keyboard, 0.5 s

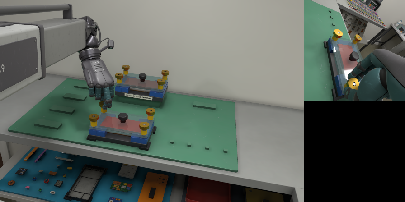R -121 454 820, 0 100 1, 55 0 -84, 17, tips 18 31 122, 24 61 123, 6 65 123, -8 29 64, -17 31 57. Base. Camera 536, 3 47 88, 100 -5 0

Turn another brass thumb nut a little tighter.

> f1 thumb -3 -26 10 index 3 13 4 middle 1 18 7 ring 0 -1 1 little -1 0 -1
